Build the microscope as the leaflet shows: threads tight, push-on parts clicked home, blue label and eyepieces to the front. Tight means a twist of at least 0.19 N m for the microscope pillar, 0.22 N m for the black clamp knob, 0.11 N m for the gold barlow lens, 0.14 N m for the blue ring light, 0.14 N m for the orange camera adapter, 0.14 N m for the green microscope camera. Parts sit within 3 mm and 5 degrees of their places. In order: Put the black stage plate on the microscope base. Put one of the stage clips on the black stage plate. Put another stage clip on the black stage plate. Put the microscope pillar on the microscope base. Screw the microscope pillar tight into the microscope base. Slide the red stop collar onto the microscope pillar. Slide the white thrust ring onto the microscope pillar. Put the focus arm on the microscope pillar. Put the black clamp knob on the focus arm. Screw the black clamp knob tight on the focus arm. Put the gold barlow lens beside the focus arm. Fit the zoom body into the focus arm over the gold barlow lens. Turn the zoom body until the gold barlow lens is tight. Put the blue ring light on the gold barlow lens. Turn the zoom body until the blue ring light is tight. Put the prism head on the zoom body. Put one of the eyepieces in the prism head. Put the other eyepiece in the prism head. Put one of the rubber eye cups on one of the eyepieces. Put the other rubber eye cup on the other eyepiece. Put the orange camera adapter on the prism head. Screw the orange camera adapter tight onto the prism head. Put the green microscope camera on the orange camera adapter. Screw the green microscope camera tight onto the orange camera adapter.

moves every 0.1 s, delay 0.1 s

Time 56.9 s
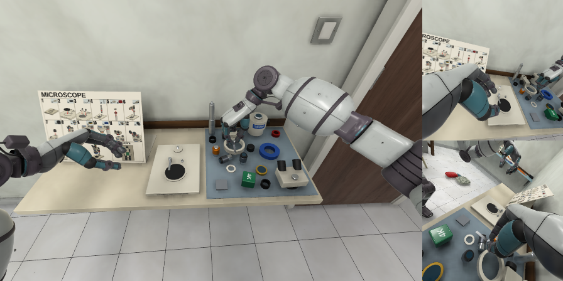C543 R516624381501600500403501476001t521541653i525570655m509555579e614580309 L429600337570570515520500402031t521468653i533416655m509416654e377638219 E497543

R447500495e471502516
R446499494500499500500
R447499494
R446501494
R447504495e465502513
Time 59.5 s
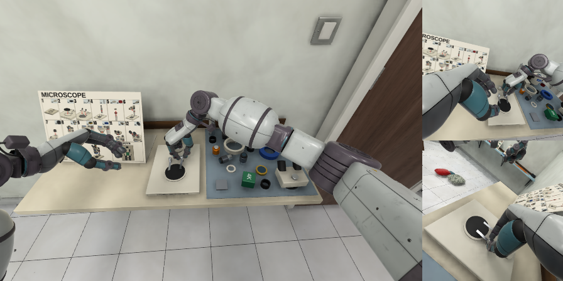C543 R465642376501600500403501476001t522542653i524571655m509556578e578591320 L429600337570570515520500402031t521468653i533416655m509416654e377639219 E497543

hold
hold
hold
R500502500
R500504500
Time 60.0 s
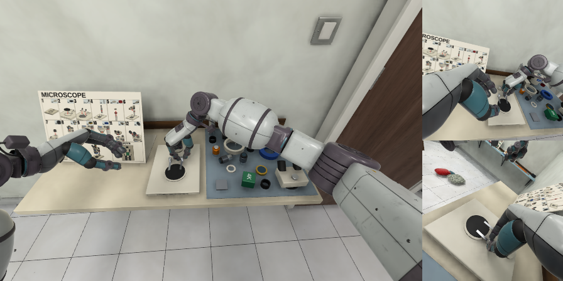C543 R465643376501600500403501476001t522542653i524571655m509556578e578592320 L429600337570570515520500402031t521468653i533416655m509416654e377639219 E497543

R500505500
R500504500
R500504499
Rt501510497i502488496
hold
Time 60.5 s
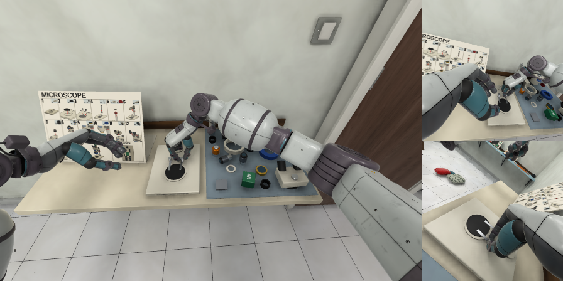C543 R465644376501600500403501476001t522542653i524570655m509556578e578592320 L429600337570570515520500402031t521468653i533416655m509416654e377639219 E497543

hold
R500503500500498500500t501513496i502487495
R500503500500495500500
R500502500500494500500e497497503
R501502500500495500500i502487496
R501502500500497500500
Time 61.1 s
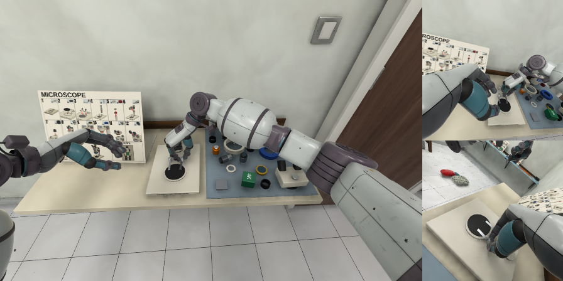C543 R465644376500600501405500469001t522542653i524570655m509556578e577591320 L429599337570570515520500402031t521468653i533416655m509416654e377638219 E497543

hold
R500502500500499500500
hold
hold
R501502500500498499500
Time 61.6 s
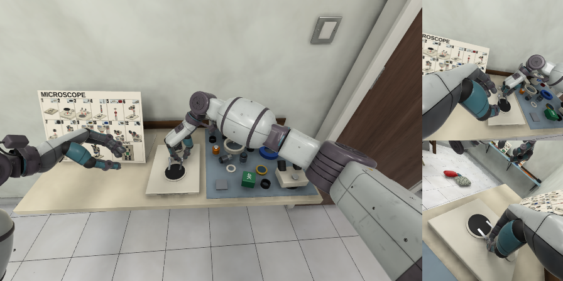C543 R465644376500600501406500467001t522542653i524570655m509556578e576591321 L429599337570570515520500402031t521468653i533416655m509416654e377638219 E497543

R501502499500496499500
R500502500500496500500
R500502500500497500500
R500502500500498500500
hold
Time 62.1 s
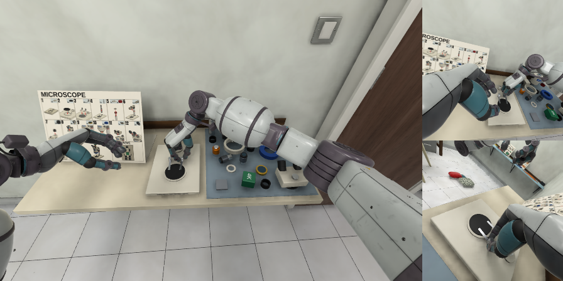C543 R465644376500600501407501462001t522542653i524570655m509556578e575591321 L429599337570570515520500402031t521468653i533416655m509416654e377638219 E497543

R500502500499499500500
hold
hold
R500502499500498499500
R500502499500496500500
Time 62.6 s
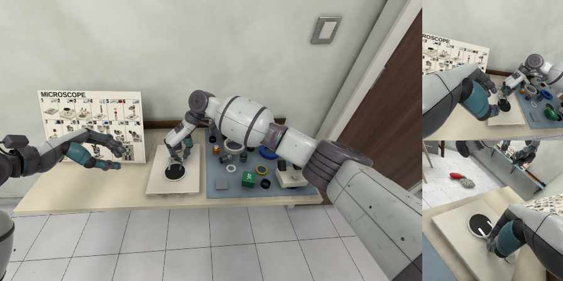C543 R465644376500600500408500461001t522542653i524570655m509556578e574591321 L429599337570570515520500402031t521468653i533416655m509416654e377638219 E497543

R500502500500496500500
R500502500500497500500
R500502499500497500500
hold
hold
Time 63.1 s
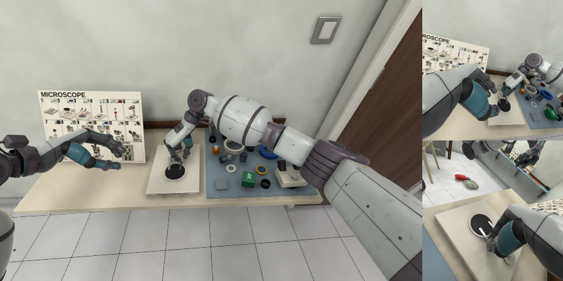C543 R465644376500600501411500455001t523542653i524570655m509556578e573590322 L429599337570570515520500402031t521468653i533416655m509416654e377638219 E497543

R500501500t500516495i503483494m500499501
Rt501526490i505473488
R500500499t502530488i506469486
R501500499500499499500t502531487i506469485
R500500499500497500500
R500500500500495500500m500501499
R500500500500494500500t506530488i506469485
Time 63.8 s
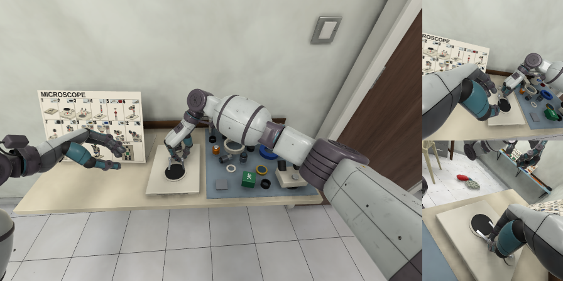C543 R465644376500600501411500454000t519543652i524569655m509555579e572590322 L429599337570570515520500402031t521468653i533416655m509416654e377638219 E497543

R500500500500494500500
R500500500500496500500
R500500500500498499500
hold
Rt508530488
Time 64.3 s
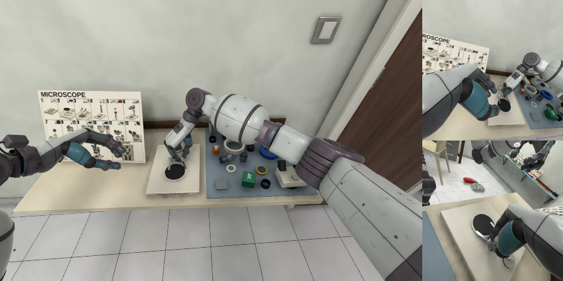C543 R465644376500600501416501446000t518543652i525569655m509556578e570589323 L429599337570570515520500402031t521468653i533416655m509416654e377638219 E497543

hold
hold
R500500500500503500500
R500500500500507500500
R500500500500509500500
R500500501500509501500t509530488e511500497
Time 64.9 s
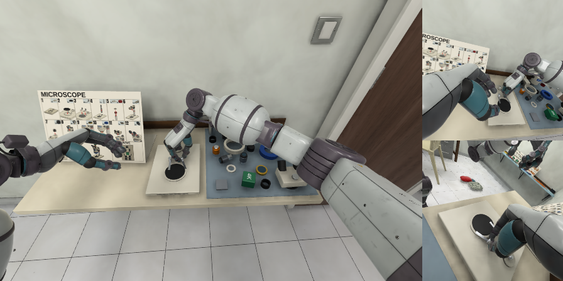C543 R465644376501600500412501452000t518543652i525569655m509556578e571590322 L429599337570570515520500402031t521468653i533416655m509416654e377638219 E497543

R500500501500509501500
R500500501501509500500
R500501500500509500500
R500500500500508500500t510530488i505470486
R501501500500505500500
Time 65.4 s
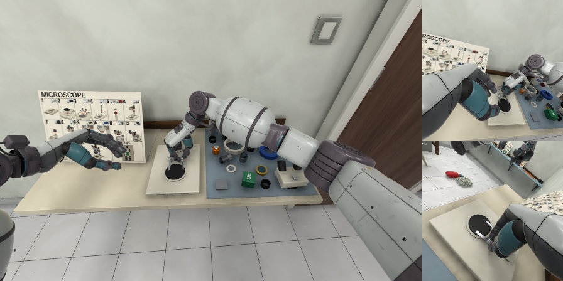C543 R465644376501600500406501467000t519543652i525569655m509556578e576591321 L429600337570570515520500402031t521468653i533416655m509416654e377638219 E497543

hold
R500501500500501500500
hold
hold
hold
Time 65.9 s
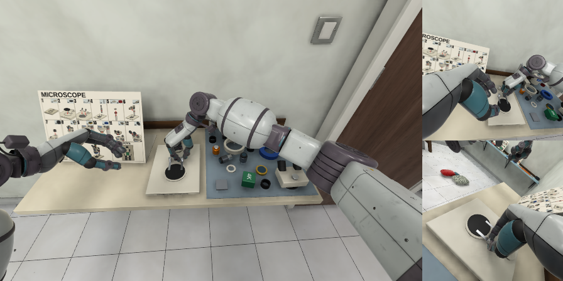C543 R465644376501600500404501471000t520543652i525569655m509556578e577591320 L429600337570570515520500402031t521468653i533416655m509416654e377638219 E497543

R500502499
hold
R501502499
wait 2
Rt505516495i502484494
Rt500501500i500499500
Rt500499500i500501500
hold
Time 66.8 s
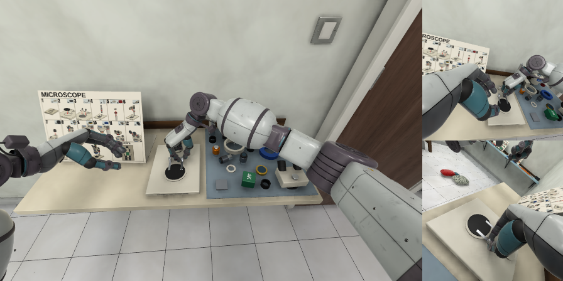C543 R465644376501600500404501470001t520542653i525570655m509556578e577591320 L429600337570570515520500402031t521468653i533416655m509416654e377638219 E497543

R500502500t501500500i500500499
Rt501499500i500500499
Rt501495500i500505500m500500501
Rt502491500i499511500m500501504
Rt501491500i498512500m500498508
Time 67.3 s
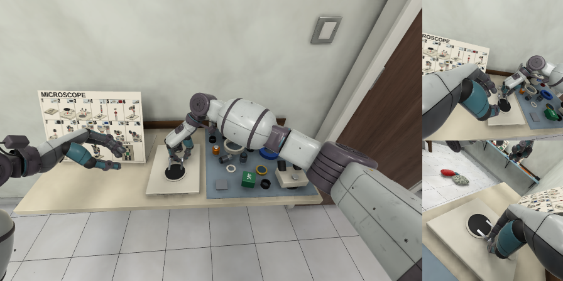C543 R465645376501600500404501470005t520539653i525573655m509556579e577591320 L429600337570570515520500402031t521468653i533416655m509416654e377638219 E497543

Rt501496500i498510500m500500507
Ri498508500m500498509
hold
Rt500501501i499505501
Ri499502501m500500502
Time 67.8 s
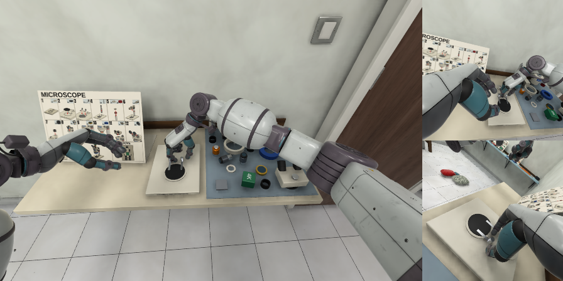C543 R465645376501600500404501470017t521532653i523586654m509554591e577591320 L429600337570570515520500402031t521468653i533416655m509416654e377638219 E497543

R500493500i499501501
R500481500i499500501
R500477501i500497500
R500486500i500496499
hold
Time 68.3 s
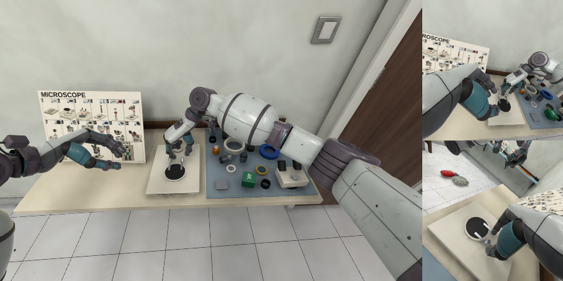C543 R465638376501600501404501470017t521533654i522587656m509554593e578589321 L429599337570570515520500402031t521468653i533416655m509416654e377638219 E497543

Ri500498500
hold
hold
hold
Rt500499500i500502500m500500501
Rt500489502i500514502m499502511
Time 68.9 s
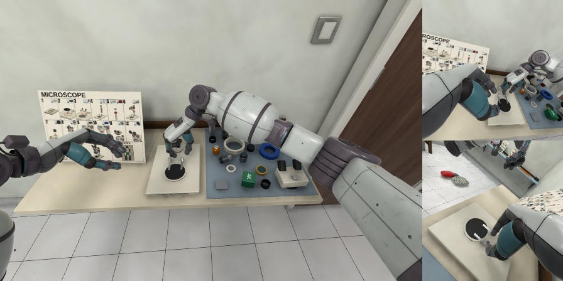C543 R465637376501600500404501470016t521533654i523583655m509554593e578589321 L429600337570570515520500402031t521468653i533416655m509416654e377638219 E497543

Rt500473502i504529502m498517541
Rt500462499i509537499m498547556
Rt501468497i508528497m501568545
Rt500479496i507517496m502551518
Rm502528502
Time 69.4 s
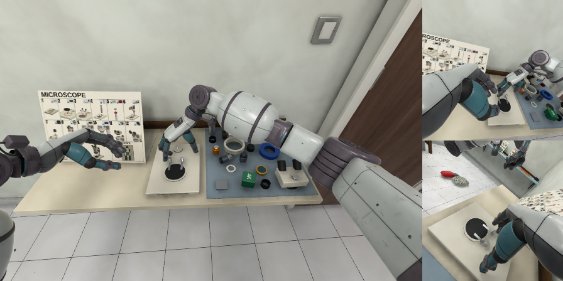C543 R465637376501600500404501470105t522492654i531625655m508611655e577589321 L429600337570570515520500402031t521468653i533416655m509416654e377638219 E497543

Rt500496499i502503499m501513499
hold
hold
R510487515500507500500t500503501i500492501m500494500
R520475530500513501500t500507501i500489501m500489500e514484503
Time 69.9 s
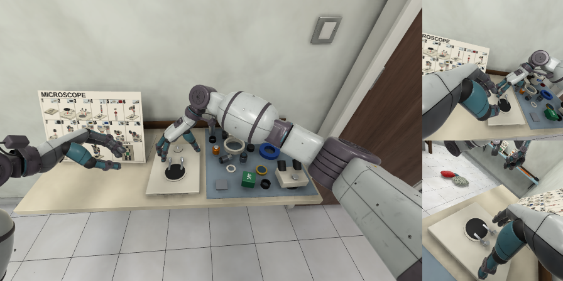C543 R466637376501600500404501471119t521486652i534629654m509630654e578589321 L429600337570570515520500402031t521468653i533416655m509416654e377638219 E497543

R525469536500516501500t500509501i500488500m500487500
R525471535500516500500t500510500i500490500m500489500
R524471536500516500500t500510500i500490500m500490500
R523471536501516500500t500510500i500490500m500490500
R524471535501517500500t500511500i500489500m500489500
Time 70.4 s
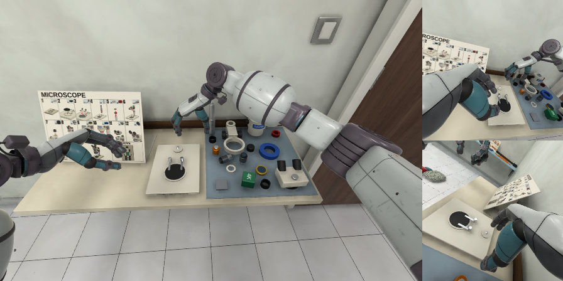C543 R478621396500600500400500501089t522501653i533610654m509611654e584580323 L429600337570570515520500402031t521468653i533416655m509416654e377638219 E497543

R524470535501517500500t500511500i500489500m500489500e509480504
R524471535501516500500t500511500i500489500m500489500e506479505
R523471535500516500500t500511500i500490500m500489500e504479504
R523471535500516500500t500511500i500495500m500495500
R522474533501515500500t500509500i500496500m500496500
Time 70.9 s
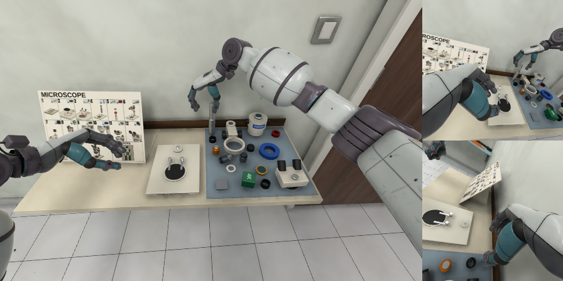C543 R491606415500600499405500531054t522518653i533593654m509594654e587569325 L429599337570570515520500402031t521468653i533416655m509416654e377638219 E497543

R518490526501512500500t500501500
R512506517501508500500t501510498i500492499m500492498
R506510509t500501500i500499500m500499500
R502505503t500503500i500499500m500499500
Rt499498501i500503501m500503501
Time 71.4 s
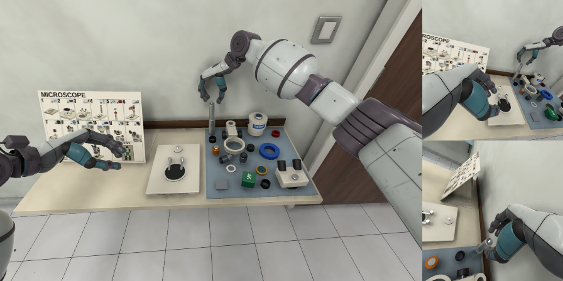C543 R498603426500600500411500546041t522527653i533588654m509589654e587566326 L429600337570570515520500402031t521468653i533416655m509416654e377638219 E497543

Rm500501501
R500500500500501500500
hold
hold
R500511501
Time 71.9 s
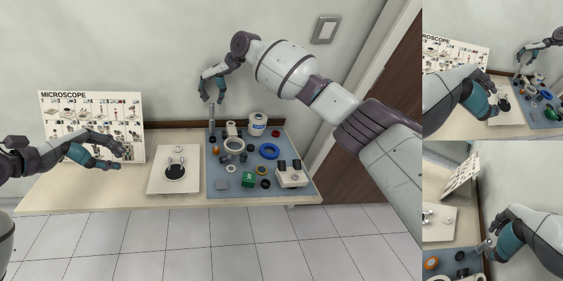C543 R498603426500600500411500546044t521526653i533590655m509590655e587566326 L429600337570570515520500402031t521468653i533416655m509416654e377638219 E497543

R500521501
R500526500
R500522501e500507498
R500515500
R500508500
